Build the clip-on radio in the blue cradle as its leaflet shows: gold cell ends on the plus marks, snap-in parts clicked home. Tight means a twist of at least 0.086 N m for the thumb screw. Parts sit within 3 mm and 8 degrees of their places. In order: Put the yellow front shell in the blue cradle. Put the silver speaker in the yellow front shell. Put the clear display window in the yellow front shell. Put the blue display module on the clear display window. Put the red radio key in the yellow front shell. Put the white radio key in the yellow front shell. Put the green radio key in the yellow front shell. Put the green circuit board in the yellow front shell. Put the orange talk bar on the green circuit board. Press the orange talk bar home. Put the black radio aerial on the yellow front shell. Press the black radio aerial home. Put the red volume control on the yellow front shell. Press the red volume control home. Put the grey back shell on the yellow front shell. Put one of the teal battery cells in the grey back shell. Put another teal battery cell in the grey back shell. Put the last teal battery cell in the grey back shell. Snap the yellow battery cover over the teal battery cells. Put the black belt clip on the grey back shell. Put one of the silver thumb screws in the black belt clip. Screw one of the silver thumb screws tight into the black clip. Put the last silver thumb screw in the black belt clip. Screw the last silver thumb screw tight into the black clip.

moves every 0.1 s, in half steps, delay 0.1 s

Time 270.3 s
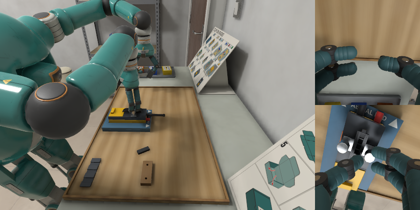C533 R478588379499600500547500412010t500486645i512514646m488513646e463542307 L487582444500600501400500503025t500521629i512480631m488480630e440511500

R496500499500392500500t500498501m500503501
R499500498500390500500t500498501e500486494
R499500498500390500500
R501498498500390500500
R501500498500390500500
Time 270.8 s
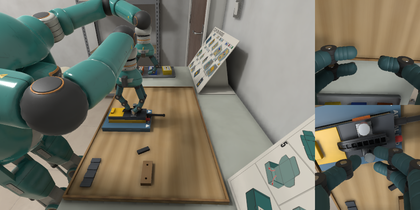C533 R478588379499600500600501493016t500483645i512516647m488516647e463539306 L487582444500600501400500503025t500521629i512480631m488480630e440510500

R501500498500390500500
R501500498500390500500
R501500498500390500500
R503500497500392500500e502488494
R502500499500390500500
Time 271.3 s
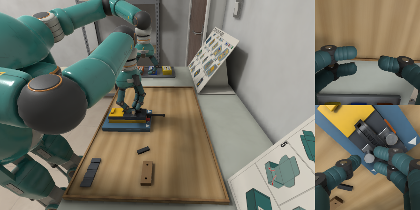C533 R478588378499600500567501575016t500483646i512516647m488516647e463538305 L487582444500600501400500503025t500521629i512480631m488480630e440511500

R502500501500390500500
R502500501500390500500
R502500501500390500500
R504500501500392500500
R504500501500392500500e500490500
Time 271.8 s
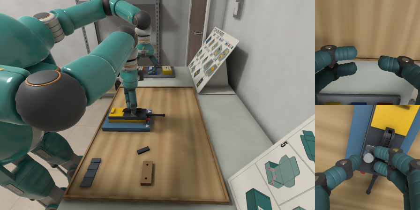C533 R479588378499600500461500592016t500483646i512516647m488516647e463536305 L487582444500600501400500503025t500521629i512480631m488480630e440511500

R501500502500392500500
R501500502500390500500
R499500502500390500500
R501500502500390500500
R501500502500390500500e500492500
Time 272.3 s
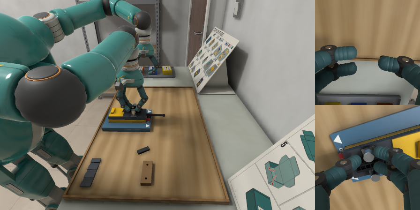C533 R479588379499600500401499517016t500483646i512516647m488516647e463535306 L487582444500600501400500503025t500521629i512480631m488480630e440511500

R499502504500390500500
R499502502501390498500
R498504501500390500500
R498504501500390500500
R498504501500398500500
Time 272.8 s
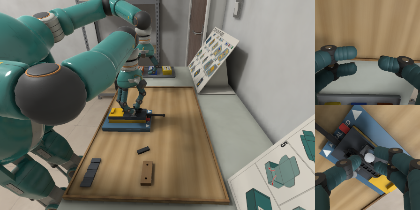C533 R479588379499600500434499424016t500483646i512516647m488516647e463534306 L487582444500600501400500503025t500521629i512480631m488480630e440511500

R498502499500436500500
R500500500500476500500
R500500500
hold
Rt500504500i500496500m500496500
R500504500500502500500t500505500i500495500m500495500e501494498
R500508500500506500500t500505500m500495500
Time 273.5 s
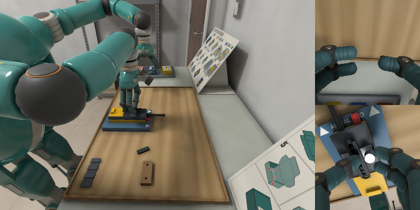C533 R479589379499600500468499405015t500483646i512516647m488515647e463534306 L487582444500600501400500503025t500521629i512480631m488480630e440511500

R502504501500508500500t500501500i500499500m500499500
R500504500500508500500t500504498i500496498m500497498
R500504500500512500500t500510495i500492496m500492496
R501504498500522500500t500515492i500487494m500488494
R502502499500556500500t500514493i500488495m500490496
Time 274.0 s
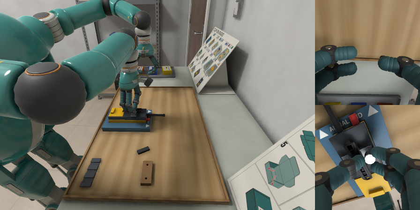C533 R479590379499600500461500408006t500489644i512513646m488510646e463534306 L487582444500600501400500503025t500521629i512480631m488480630e440511500

R502500499500590500500
R502500499500608500500
R501500496499610502500m500493497
R501500496499612502500
R499502498500610500500e499500498
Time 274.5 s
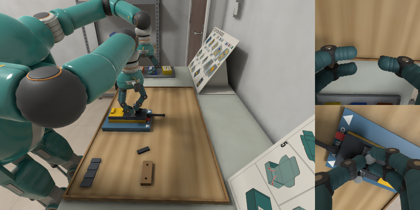C533 R479590379499600500407499462003t500490644i512511645m488508645e463535306 L487582444500600501400500503025t500521629i512480631m488480630e440511500

R499500498500612500500
R499500498500610500500
R499502498500610500500
R497500497500610500500
R496500499500610500500
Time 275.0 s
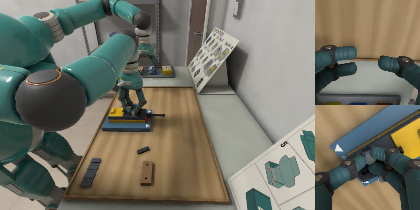C533 R479590378499600500420500560003t500490644i512511645m488508645e463537305 L487582444500600501400500503025t500521629i512480631m488480630e440511500

R496500499500610500500e501504498
R496500499502610501500
R496500501502610501500
R498500501499610502500
R497500503499610502500
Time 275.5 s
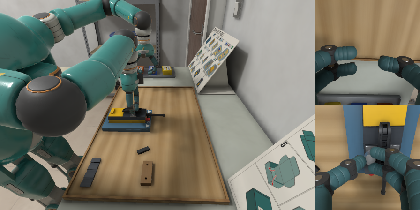C533 R479590378500600500499500600003t500490644i512511645m488508645e463539305 L487582444500600501400500503025t500521629i512480631m488480630e440511500

R499500504500610500500e499504502
R499502502500610500500
R499502502500612500500
R499500502500612500500
R499500502500610500500t500510496i500492497m500494498
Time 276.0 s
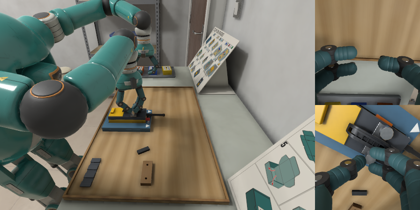C533 R478590378499600500590501543003t500490644i512511645m488508645e463541306 L487582444500600501400500503025t500521629i512480631m488480630e440511500

R501502502500610500500t500506498i500495499m500497499
R501500502500610500500t500502500i500498500m500500501e501498502
R501500502500610500500e502478499
R503502503500610500500
R503502503500612500500m500499499
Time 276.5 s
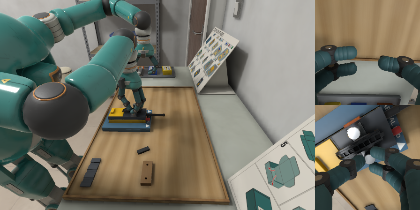C533 R478589379499600500584501445005t500489645i512512646m488509646e463541306 L487582444500600501400500503025t500521629i512480631m488480630e440511500

R504502501500612500500t500506498i500495499m500497499e501506502
R504502501500604500500i500494498m500496498
R502502499500566500500t500507497
R502502499500526500500t500504499i500497499m500498500
hold
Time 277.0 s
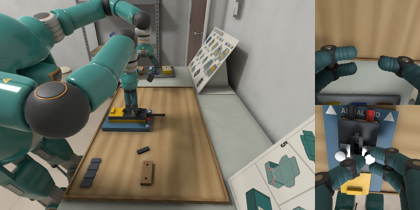C533 R478589380499600500510500401004t500489645i512511646m488509645e463542307 L487582444500600501400500503025t500521629i512480631m488480630e440511500

hold
R500498500498496499500
R500494500498490499500t500502499i500499499m500500499
R500494500500478500500t500497500i500502500m500504500
R500494500500462500500t500494500i500505500m500507500
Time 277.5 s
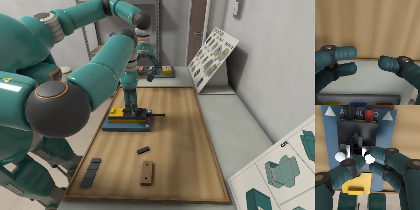C533 R478589380499600500511500401004t500489645i512511646m488509646e463541307 L487582444500600501400500503025t500521629i512480631m488480630e440511500

R498496499500432500500m500507501
R498498499500406500500
R498500499500396500500
R498500499500392500500e499486496
R499500498500394500500
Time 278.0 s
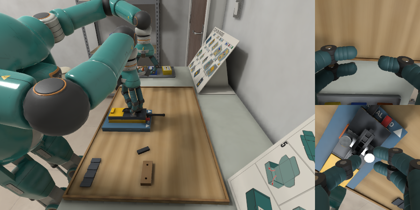C533 R478588379499600500570500429016t500483645i512516646m488516646e463540307 L487582444500600501400500503025t500521629i512480631m488480630e440511500

R499498498500394500500
R499502498500392500500
R501500498500392500500
R501500496500392500500
R501500496500392500500
